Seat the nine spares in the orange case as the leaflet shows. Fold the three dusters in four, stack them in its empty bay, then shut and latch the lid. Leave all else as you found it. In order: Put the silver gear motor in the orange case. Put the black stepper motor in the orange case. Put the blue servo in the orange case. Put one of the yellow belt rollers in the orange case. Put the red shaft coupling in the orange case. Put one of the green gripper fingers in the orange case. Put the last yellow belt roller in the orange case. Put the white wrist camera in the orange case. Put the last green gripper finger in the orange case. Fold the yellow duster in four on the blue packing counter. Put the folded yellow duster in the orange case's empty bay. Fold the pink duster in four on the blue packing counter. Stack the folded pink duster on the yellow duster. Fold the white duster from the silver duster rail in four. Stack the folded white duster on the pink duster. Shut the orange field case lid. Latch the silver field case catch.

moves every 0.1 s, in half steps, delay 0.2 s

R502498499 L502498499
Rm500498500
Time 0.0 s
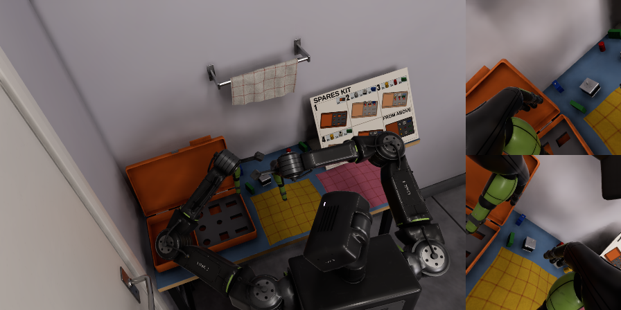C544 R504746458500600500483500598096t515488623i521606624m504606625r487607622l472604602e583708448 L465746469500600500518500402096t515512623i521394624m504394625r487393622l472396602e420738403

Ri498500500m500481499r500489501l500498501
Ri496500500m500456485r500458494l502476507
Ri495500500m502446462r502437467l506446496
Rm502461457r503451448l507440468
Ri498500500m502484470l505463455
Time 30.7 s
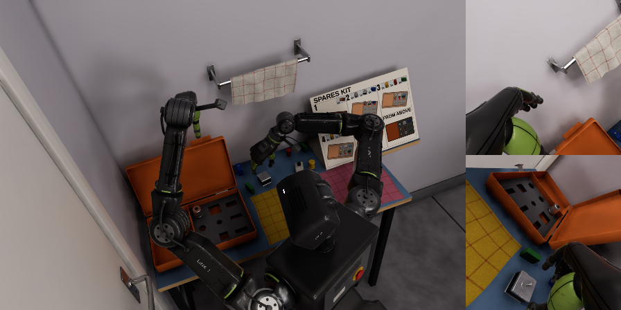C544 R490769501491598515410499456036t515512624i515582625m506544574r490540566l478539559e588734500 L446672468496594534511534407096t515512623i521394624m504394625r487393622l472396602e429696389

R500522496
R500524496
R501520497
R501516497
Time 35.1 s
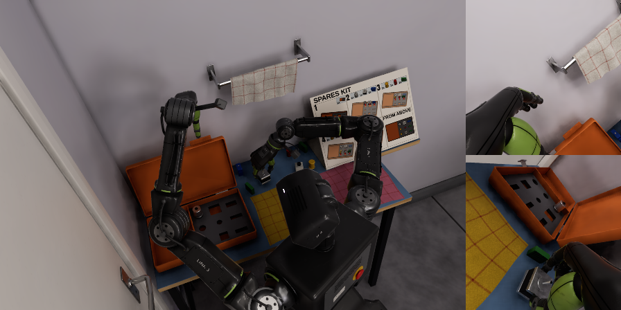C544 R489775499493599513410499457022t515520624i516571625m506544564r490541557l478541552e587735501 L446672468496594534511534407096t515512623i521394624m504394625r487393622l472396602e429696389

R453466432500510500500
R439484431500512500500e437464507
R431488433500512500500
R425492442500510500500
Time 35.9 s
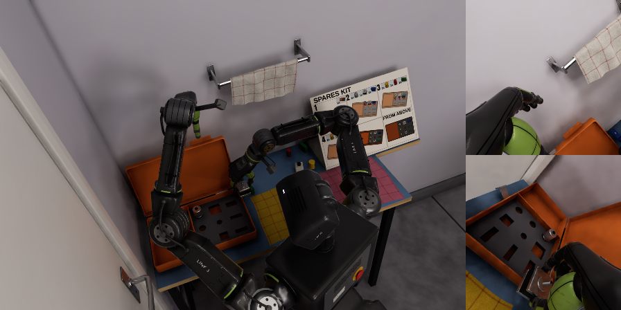C544 R468764475496599514405500468023t515520624i516571625m506545562r490542556l478542551e563723502 L446672468496594534511534407096t515512623i521394624m504394625r487393622l472396602e429696389

R414504476501504502500e413492479
R429516485
R447526496
R470532501
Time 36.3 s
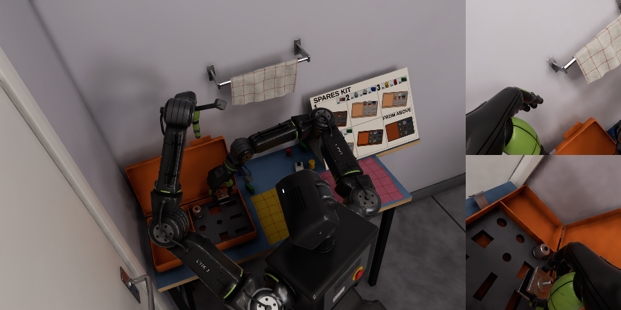C544 R448765469496599513404500471023t515520624i516571625m506545562r490542556l478542551e543720499 L446672468496594534511534407096t515512623i521394624m504394625r487393622l472396602e429696389

R485532500
R496526500
R500518500
R501508497
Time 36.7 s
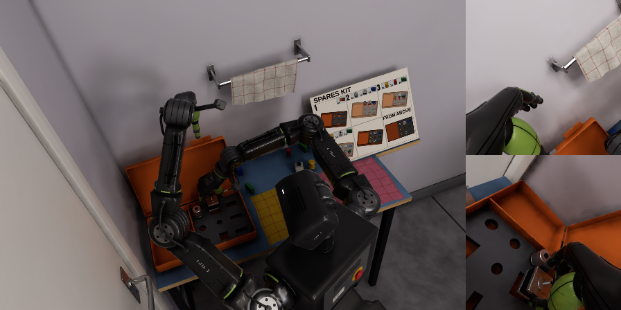C544 R440772469496599513404500472023t515520624i516571625m506545562r490542556l478542551e535724497 L446672468496594534511534407096t515512623i521394624m504394625r487393622l472396602e429696389

hold
hold
hold
hold
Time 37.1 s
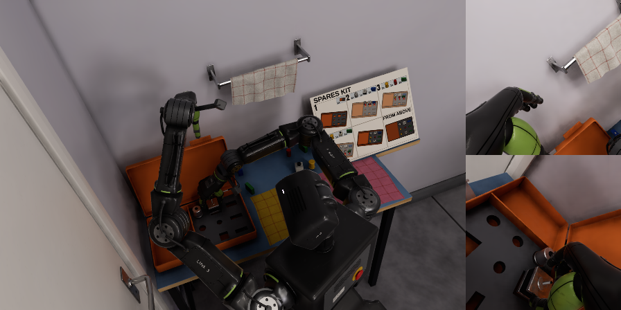C544 R440775469495599513404499472023t515520624i516571625m506545562r490542556l478542551e535725497 L446672468496594534511534407096t515512623i521394624m504394625r487393622l472396602e429696389

hold
R503496501
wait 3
R503498496
R506500495
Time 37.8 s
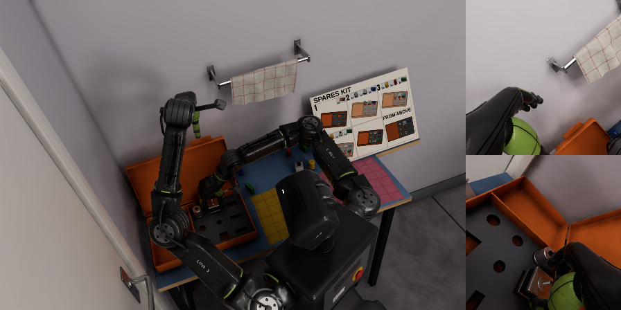C544 R440775469495599513404499472023t515520624i516571625m506545562r490542556l478542551e535725498 L446672468496594534511534407096t515512623i521394624m504394625r487393622l472396602e429696389

hold
hold
R501496497
hold
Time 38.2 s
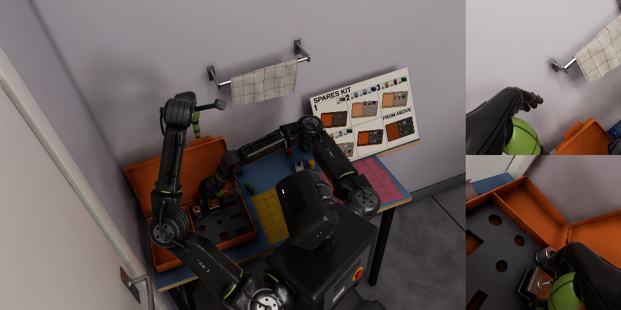C544 R440775469495599514404499472023t515520624i516571625m506545562r490542556l478542551e536726498 L446672468496594534511534407096t515512623i521394624m504394625r487393622l472396602e429696389

hold
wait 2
R502498499
R502502499
R501504497
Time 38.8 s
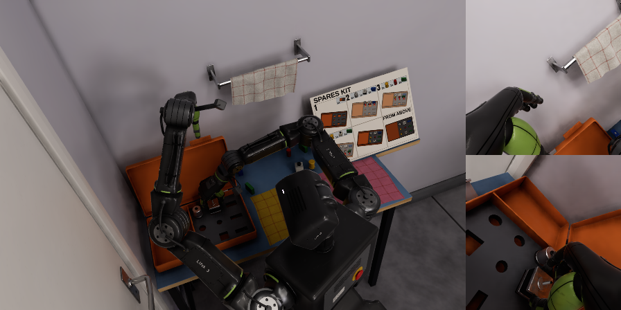C544 R440775469495599514404499472023t515520624i516571625m506545562r490542556l478542551e535726498 L446672468496594534511534407096t515512623i521394624m504394625r487393622l472396602e429696389

R501504497500498500500t503523494r500501500
R501506497
R502506499
R502508499
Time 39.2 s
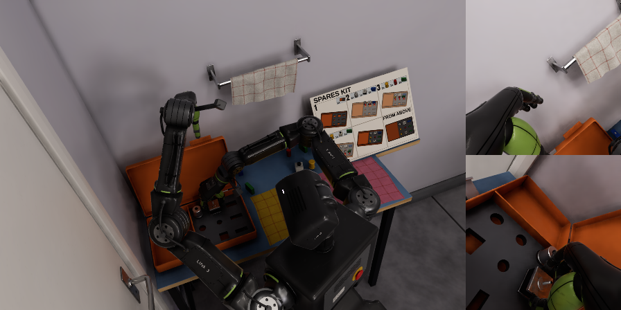C544 R440777469495599513404499471023t515520624i516571625m506545562r490542556l478542551e535726498 L446672468496594534511534407096t515512623i521394624m504394625r487393622l472396602e429696389

R502506499
R501504497
Re496494497
hold
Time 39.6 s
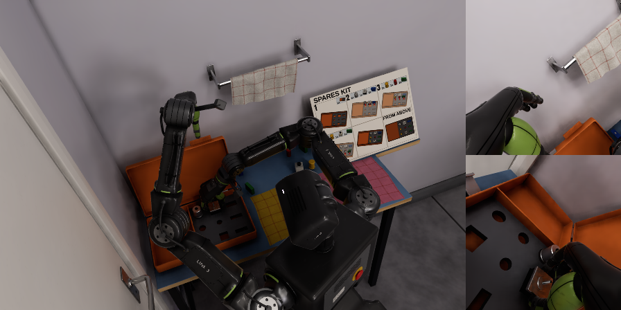C544 R440779469495599513404499471023t516520624i516571625m506545562r490543556l478542551e535728498 L446672468496594534511534407096t515512623i521394624m504394625r487393622l472396602e429696389

R502498499
hold
R502500499t501517496i502483495
R502498499t500506499i500494499
Rt500499500i500501500
Rt500497500i500503500
Rt500495500i500504500
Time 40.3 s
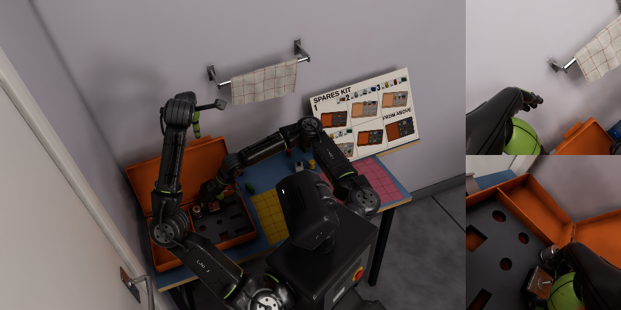C544 R440779469495599513404499471024t516520624i515572625m506545562r490543556l478542551e535727498 L446672468496594534511534407096t515512623i521394624m504394625r487393622l472396602e429696389

Rt500495500i500506500m500499505r500498503l500498504
Rt499498500i500504500m500499506r500497504l500499503
R501496497m500500506r500498506l501498505
R501488497m500500506l501500503
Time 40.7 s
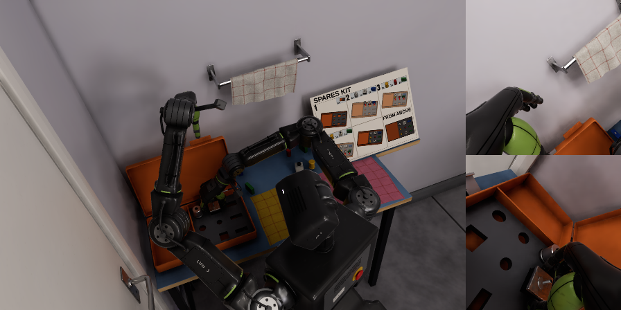C544 R440779469495599513404499471032t516515624i515578625m506545565r490542558l478541553e535727498 L446672468496594534511534407096t515512623i521394624m504394625r487393622l472396602e429696389

R503476496m500499505l500500503
R503464496m500499504r500500502l500500502
R505458496r500500502
R513458499r500500502l500500501
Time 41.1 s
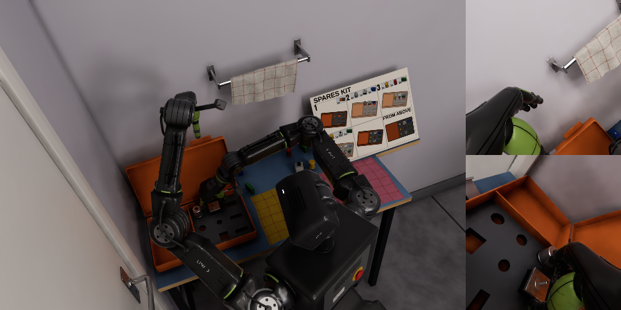C544 R441776468495599513404499471031t515515624i515579625m506544573r490540563l478540557e535726498 L446672468496594534511534407096t515512623i521394624m504394625r487393622l472396602e429696389

R526460503503502501500r500500502l500500501
R552470511505502502500
R576482520506502504500e578484516
R589488525507502506500l501499501
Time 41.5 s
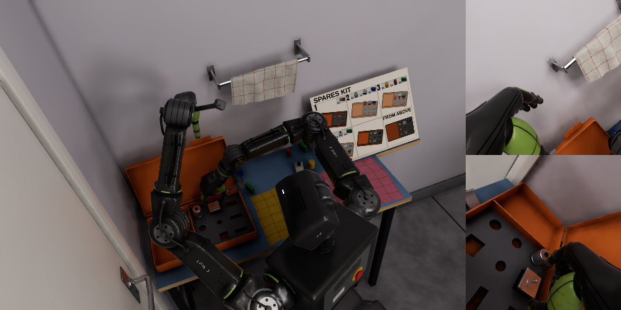C544 R444768469495599515404499472031t515515624i515579625m506544574r490540565l478540558e538722498 L446672468496594534511534407096t515512623i521394624m504394625r487393622l472396602e429696389

R593488525507502506500
R590490528506502504500
R585492535507502506500
R574494549509500505500
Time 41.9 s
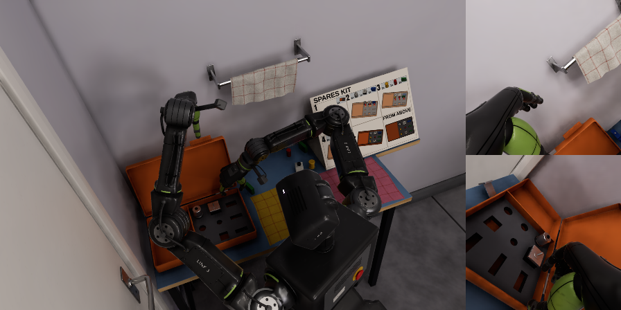C544 R463765474491598520404496473031t515515624i515579625m506544574r490540566l479539560e557721501 L446672468496594534511534407096t515512623i521394624m504394625r487393622l472396602e429696389

R563496563510500507500
R548500575510500507500e575524491
R535502579508500507500e559522490
R504504580e519516498
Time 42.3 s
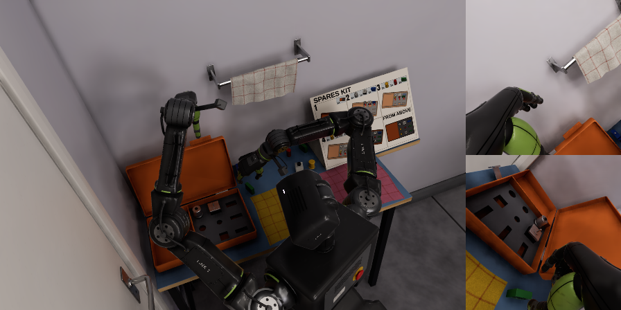C544 R477765485486596525404493473031t515515624i515579625m506544574r490540566l479539560e578726501 L446672468496594534511534407096t515512623i521394624m504394625r487393622l472396602e429696389

R477510579503500501500e483510506
R458512575
R452514568
R455520554
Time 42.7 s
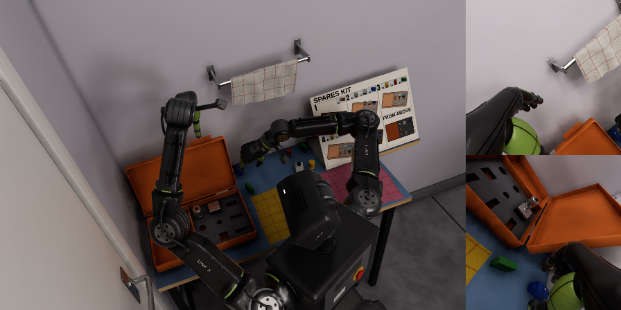C544 R478766502483594528404491473031t515515624i515579625m506544574r490540566l479539560e583729501 L446672468496594534511534407096t515512623i521394624m504394625r487393622l472396602e429696389

R460524536
R468522521
R478516510
R488508503
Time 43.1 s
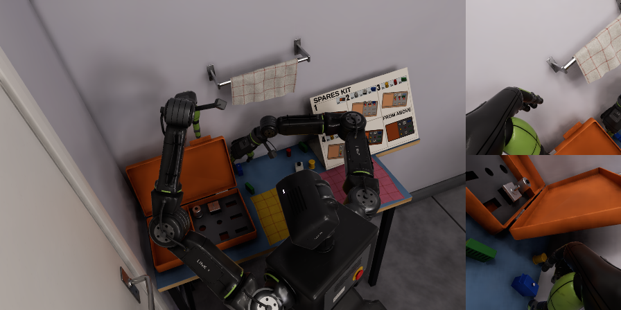C544 R468771515483594528404491473031t515515624i515579625m506544574r490540566l479539560e573732503 L446672468496594534511534407096t515512623i521394624m504394625r487393622l472396602e429696389

hold
hold
hold
hold
hold
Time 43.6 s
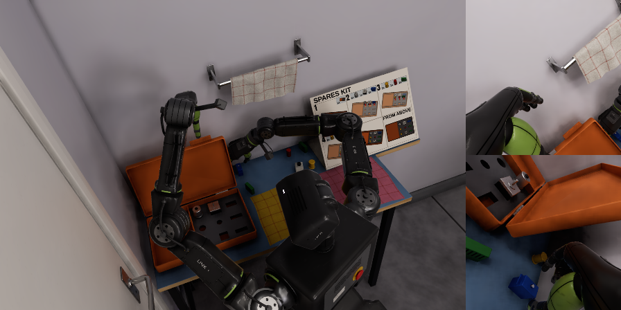C544 R465773517483594529404491473031t515515624i515579625m506544574r490540566l479539560e570733504 L446672468496594534511534407096t515512623i521394624m504394625r487393622l472396602e429696389

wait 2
R500502496t500505500i500495500
R501508497501500497500
R501514497t500505500i500495500
R501516497t500504500i500495500
R501516497t500504500e500500500
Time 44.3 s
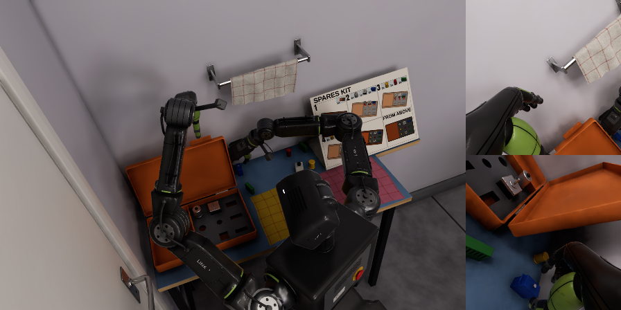C544 R466774516483594529404491473026t515518624i515575625m506544574r490540566l479539560e570733504 L446672468496594534511534407096t515512623i521394624m504394625r487393622l472396602e429696389

R501514497t500504499i500495499
R499510498t500502500i500499500
R501508497t500505499i500494499r500500499l500500499
Rt500498500i500501500r500500501l500500501
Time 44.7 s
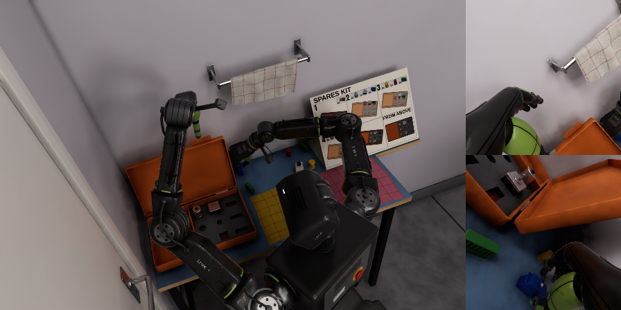C544 R466778516484594529404492473018t515524624i515569625m506544574r490540566l479539560e570733504 L446672468496594534511534407096t515512623i521394624m504394625r487393622l472396602e429696389

Rt500499500r500500501l500500501
hold
hold
Rt500504500i500497500r500500499l500500499
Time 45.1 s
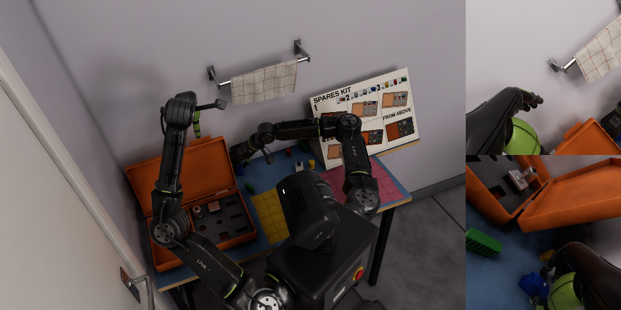C544 R466779516484594529404492473018t515524624i515570625m506544574r490540567l479539560e570734504 L446672468496594534511534407096t515512623i521394624m504394625r487393622l472396602e429696389

hold
Ri500496500
Rt500503500i500496500
hold
Rt500503500i500496500
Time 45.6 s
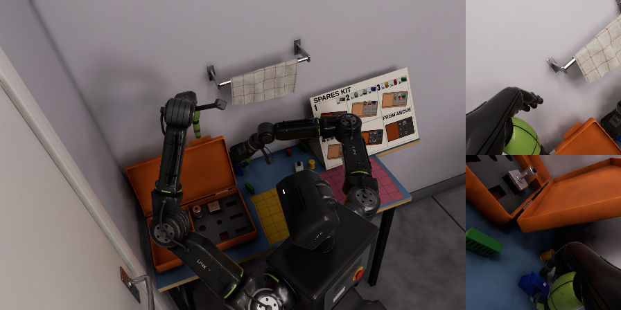C544 R466779516484594529404492473013t515527624i516567625m506544574r490540566l479539559e570734504 L446672468496594534511534407096t515512623i521394624m504394625r487393622l472396602e429696389

Ri500496500
Rt500503500i500496500
Rt500501500i500498500
Rt500506499i501493498m500500499r500500499l500500499
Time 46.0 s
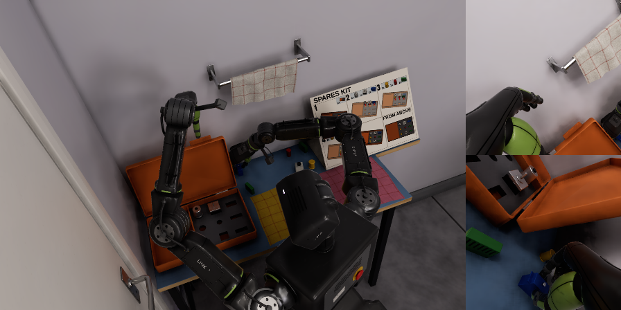C544 R466779516484594529404492473008t516530624i516563625m506544574r490540566l479539559e570734504 L446672468496594534511534407096t515512623i521394624m504394625r487393622l472396602e429696389

Rt501511497i502488496m500500497r500500497l501500497
Rt501513496i502487495
Rt501514496i502487496m500500497r500500497l501501497
Rt501514496m500500497r500500497
R501490497501500497500m500500497r500500497l500500498
